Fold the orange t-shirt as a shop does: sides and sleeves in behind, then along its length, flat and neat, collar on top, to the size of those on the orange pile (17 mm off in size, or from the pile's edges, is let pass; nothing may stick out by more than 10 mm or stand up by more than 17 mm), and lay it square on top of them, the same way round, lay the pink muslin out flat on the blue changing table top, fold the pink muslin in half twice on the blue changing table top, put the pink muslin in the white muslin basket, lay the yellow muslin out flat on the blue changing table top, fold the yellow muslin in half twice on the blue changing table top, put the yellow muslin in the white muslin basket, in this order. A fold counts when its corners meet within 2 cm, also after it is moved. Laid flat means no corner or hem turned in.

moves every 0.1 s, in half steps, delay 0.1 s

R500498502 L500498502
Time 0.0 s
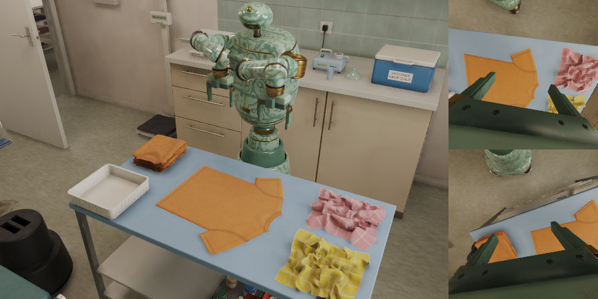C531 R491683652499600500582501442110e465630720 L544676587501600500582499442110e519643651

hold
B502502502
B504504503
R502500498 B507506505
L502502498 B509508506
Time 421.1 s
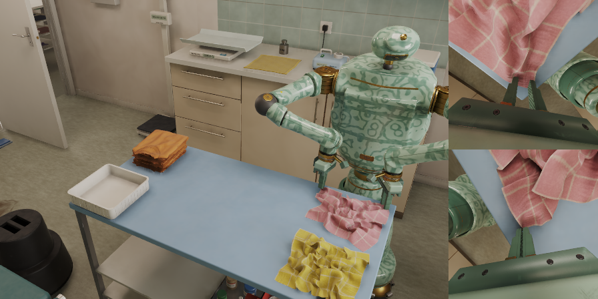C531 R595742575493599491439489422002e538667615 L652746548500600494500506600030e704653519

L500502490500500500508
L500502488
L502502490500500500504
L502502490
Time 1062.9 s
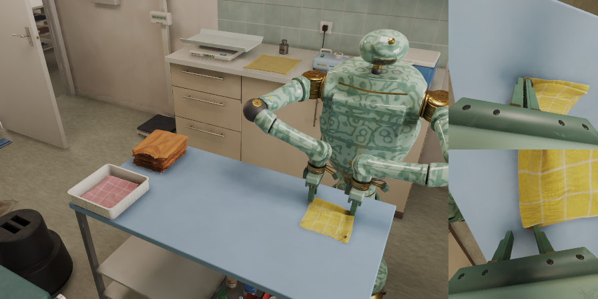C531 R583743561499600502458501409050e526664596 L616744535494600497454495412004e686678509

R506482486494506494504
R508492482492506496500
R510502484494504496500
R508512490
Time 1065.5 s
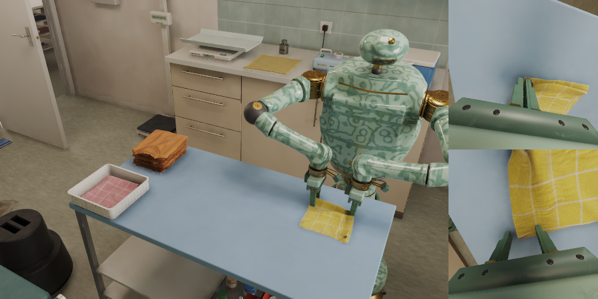C531 R585746556502600496454497411044e526666595 L616744535494600497454494412004e686678509

R496506494500500500494
R496506492
R496504494500500500494
R496506494
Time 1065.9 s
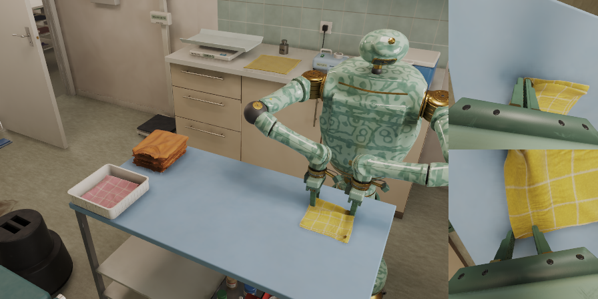C531 R585746555502600495454497411031e526666595 L617744535494600497454494412004e686678509

R496506494500500500493
R496506494
R496506494500500500495
R496506494
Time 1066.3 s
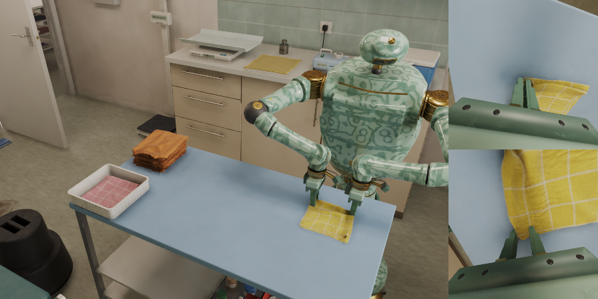C531 R584746554502600495454496411020e526666595 L616744535494600497454494412004e686678509

R496506494
R496506496
hold
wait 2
R496506498498500502495
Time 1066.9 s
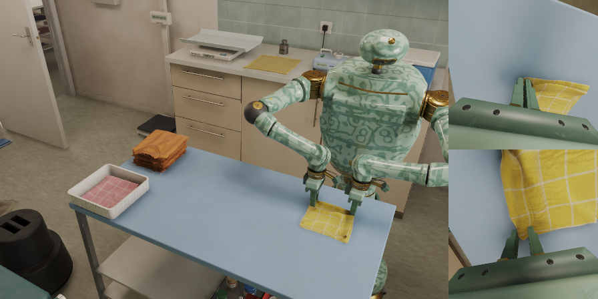C531 R584746553502600495454497411020e527666595 L616744535494600497454494412004e686678509

R496506496
R496506496498502502494
R494506494
hold
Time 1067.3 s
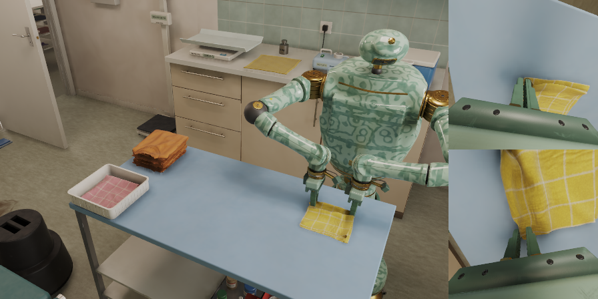C531 R584746553501600494454495411013e527666595 L616744535494600497454494412004e686678509

R496506496
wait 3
R498508500
R498508500502500500500
hold
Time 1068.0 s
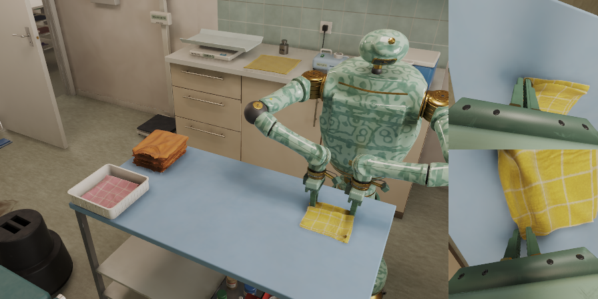C531 R583746552501600494454495412013e527666595 L616744535494600497454494412004e686678509

R498510500502500500496
R496510498500500502504
R496510496500500502492
R494510496500500500496
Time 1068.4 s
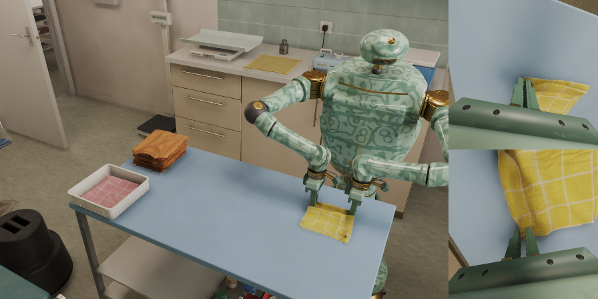C531 R583746552501600494454495411005e527666594 L616744535494600497454494412004e686678509

R492512496
hold
hold
hold
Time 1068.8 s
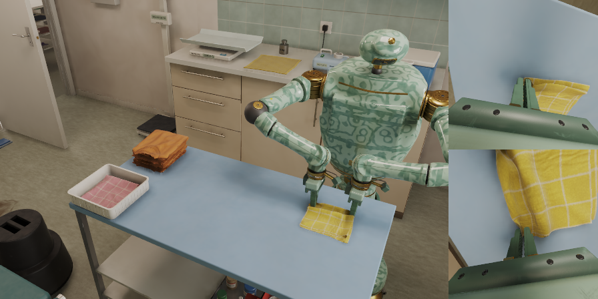C531 R583746551501600494454495411006e527666595 L616744535494600497454494412004e686678509

hold
hold
hold
hold
R494510498
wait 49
R496508500
R496506500
R496506500
hold
hold
R496506500
hold
hold
hold
hold
hold
hold
hold
hold
R500500500500500500500
hold
hold
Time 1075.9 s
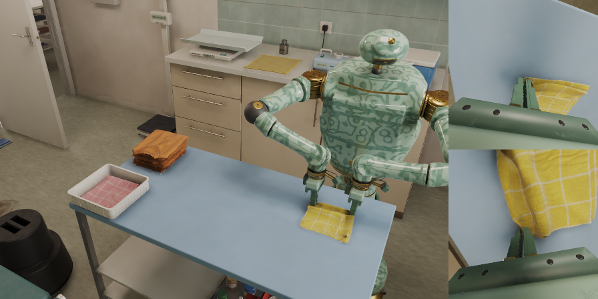C531 R583745551502600494454495411005e527666595 L616744535494600497454495412004e686678509

hold
R500500500
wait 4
R500500500
hold
R500500500
hold
R500500500500500500504
hold
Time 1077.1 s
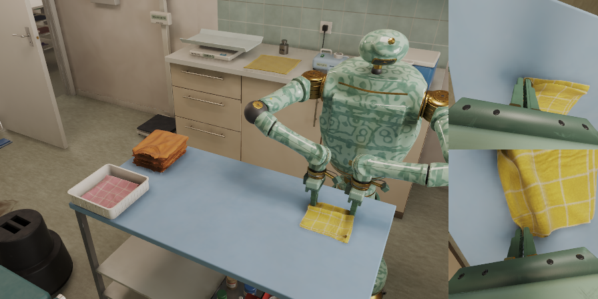C531 R583745551501600494454495411004e527665595 L616744535494600497454495412004e686678509

R500502500500500500495
hold
hold
hold
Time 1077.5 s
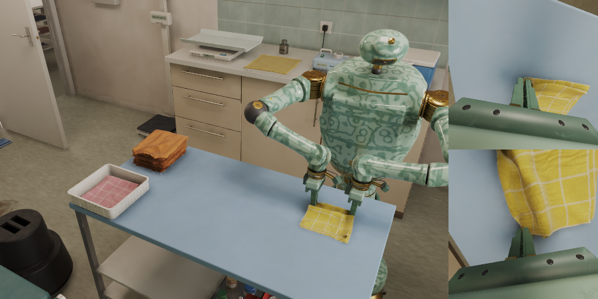C531 R583745551502600494454495411002e527666595 L617744535494600497454495412004e686678509

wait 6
R500506506500500500512
R500510510502500502528
R504506514
R508502516500500500514
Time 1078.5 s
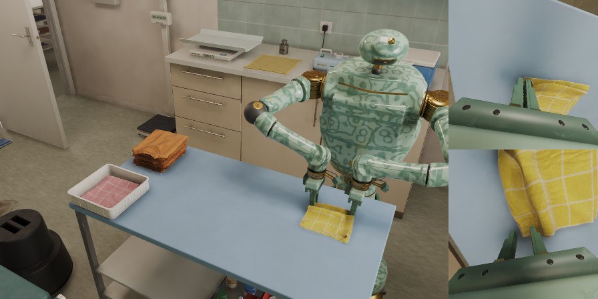C531 R583746552501600494454495411030e527666595 L616744535494600497454495412004e686678509

R508500518
R508496518
R506488514502500500500
R502480510504500500500
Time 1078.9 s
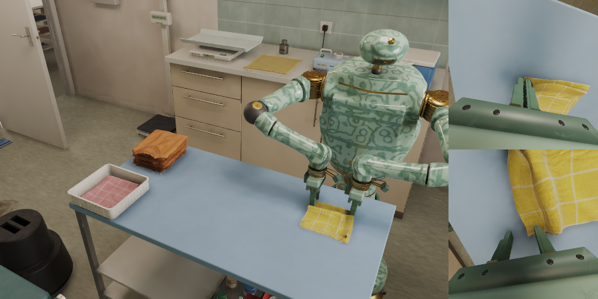C531 R585746556501600494454495411044e526666595 L616744535494600497454495412004e686678509

R492478508506500502500
R482482506506498502494
R480490506508496502500
R484500504510496504500
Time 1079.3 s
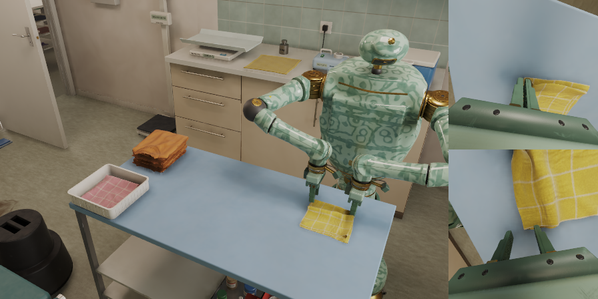C531 R583742558500600497455498411038e525663596 L617744535494600497454495412004e686678509

R490502502508496504500
hold
hold
hold
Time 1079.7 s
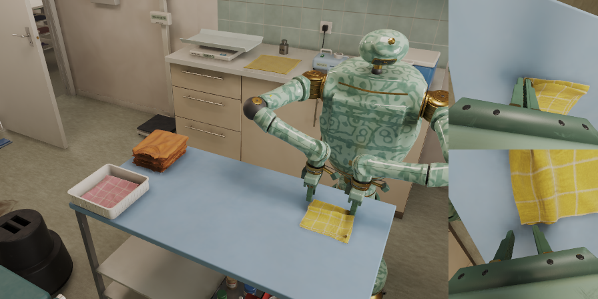C531 R581742558498600503457501410038e526662596 L617744535494600497454495412004e686678509

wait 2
R502506498500500498500
R502512496498500498500
R500512496
R500512498
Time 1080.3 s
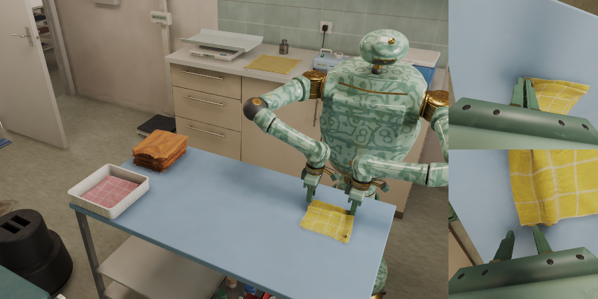C531 R581743558499600502457501410038e526663596 L616744535494600497454495412004e686678509

R502510500
R502508502
R500506500
hold
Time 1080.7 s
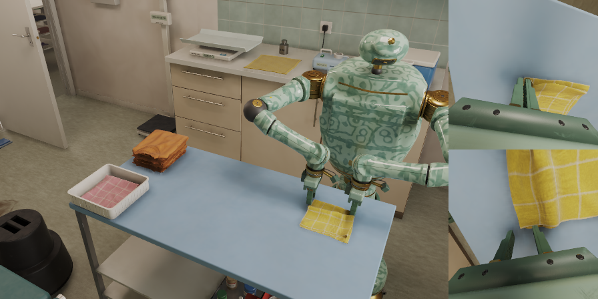C531 R581745558499600502457501410038e526664595 L617744535494600497454495412004e686678509

hold
hold
hold
R500502502
hold
hold
R500502500
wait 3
R500502502
R502502504
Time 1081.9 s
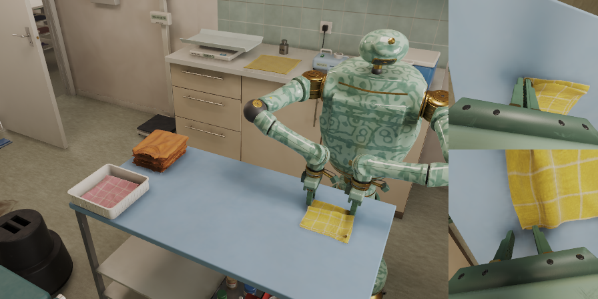C531 R581746557499600501457501410038e526664595 L617744535494600497454495412004e686678509

R504502506
R506502510
R506502514
R506502514
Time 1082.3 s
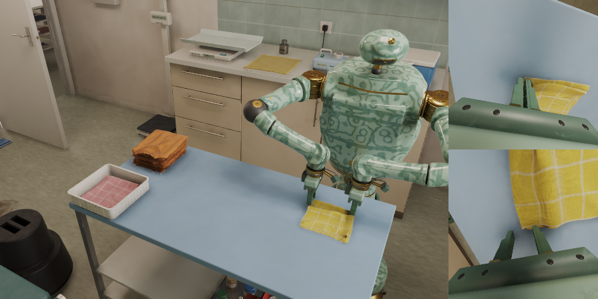C531 R582746559499600501457500410038e526665595 L617744535494600497454495412004e686678509

R508502514
R508502514
R508502514
R506502512
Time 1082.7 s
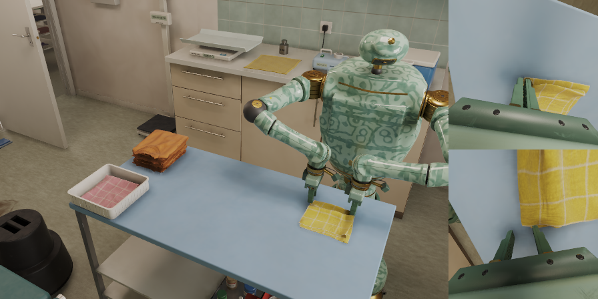C531 R583746561499600501457500410038e526665596 L617744535494600497454495412004e686678509

R504502510
R504502508
hold
hold
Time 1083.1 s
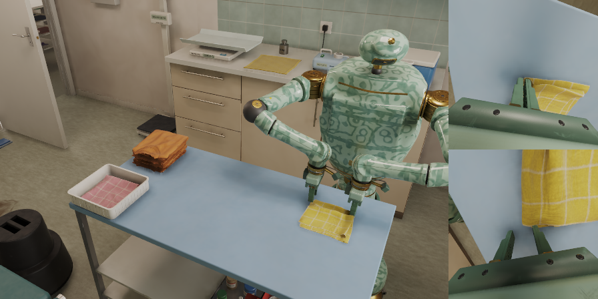C531 R584746563499600501457500410038e526665596 L617744535494600497454495412004e686678509

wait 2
R500502500
R500502498
R498502496
R498500494
R496502490
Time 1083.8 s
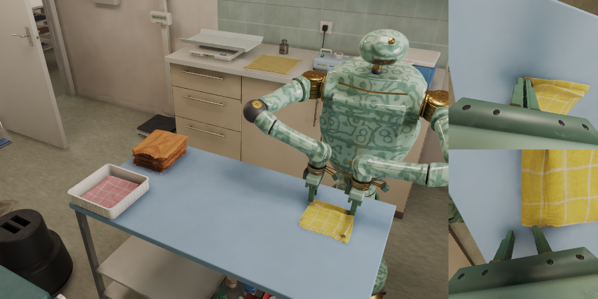C531 R584746562499600501457501410038e526665596 L617744535494600497454495412004e686678509

R496502488
R496500488
R496502490
R498502494
